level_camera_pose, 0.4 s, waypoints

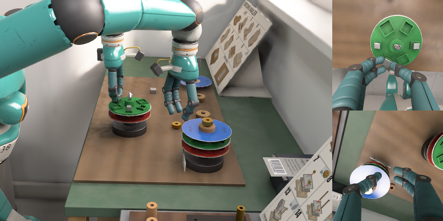R 56 429 911, 0 100 0, -53 1 85, 26, tips 0 -22 146, 12 21 147, -12 21 146. L -121 459 1063, 3 100 4, -1 4 -100, 8, tips 0 12 145, 12 -15 146, -12 -11 145. Base. Camera 567, 2 43 90, 100 -5 0
R514607478500600500447501585026t500500500i500500500m500500500 L470615516503600504499504400008t500500500i500500500m500500500 B500500500

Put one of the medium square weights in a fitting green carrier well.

R514607478500600500447501585025 L470616516503600504499504400000t500497499i500506497m500501500
